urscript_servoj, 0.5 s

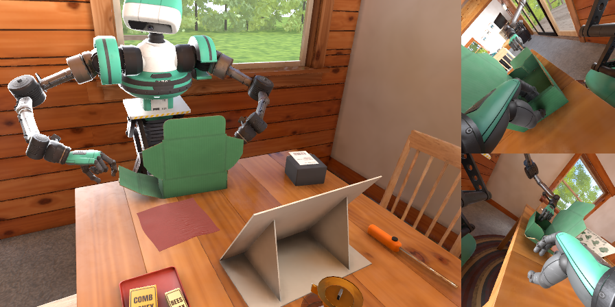R joints 6 73 -16 96 136 -65 -96, 406 -290 55, 8 41 -91, 14 90 42, 42, tips 15 19 124, 24 75 125, 6 75 125, -10 40 66, -21 40 60. L joints 64 47 -69 88 112 -65 -75, 478 111 44, -2 -16 -99, 16 97 -16, 3, tips 17 -37 123, 24 -56 124, 4 -55 123, -11 -44 56, -22 -42 51. Torso joints 221. Base. Camera 1428 -319 607, -80 40 -44, 43 90 4
servoj([0.1126, 1.2730, -0.2792, 1.6777, 2.3708, -1.1332, -1.6668]) # right
rq_move(145) # right
set_thumb([0.015, 0.019, 0.124]) # right
set_index([0.024, 0.075, 0.125]) # right
set_middle([0.006, 0.075, 0.125]) # right
set_ring([-0.010, 0.040, 0.066]) # right
set_little([-0.021, 0.040, 0.060]) # right
servoj([1.1208, 0.8257, -1.2041, 1.5331, 1.9520, -1.1431, -1.3020]) # left
rq_move(246) # left
set_thumb([0.017, -0.037, 0.123]) # left
set_index([0.024, -0.056, 0.124]) # left
set_middle([0.004, -0.055, 0.123]) # left
set_ring([-0.011, -0.044, 0.056]) # left
set_little([-0.022, -0.042, 0.051]) # left
set_torso([0.221])
set_base([0.000, 0.000, 0.0000])

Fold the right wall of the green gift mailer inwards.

servoj([0.3654, 1.1145, -0.4134, 1.6077, 2.2611, -1.2116, -1.5711]) # right
rq_move(144) # right
servoj([1.1184, 0.8256, -1.2040, 1.5325, 1.9542, -1.1435, -1.3037]) # left
rq_move(255) # left
set_thumb([0.019, -0.067, 0.108]) # left
set_index([0.020, -0.040, 0.116]) # left
set_middle([0.005, -0.043, 0.117]) # left
set_base([0.000, 0.000, -0.0002])
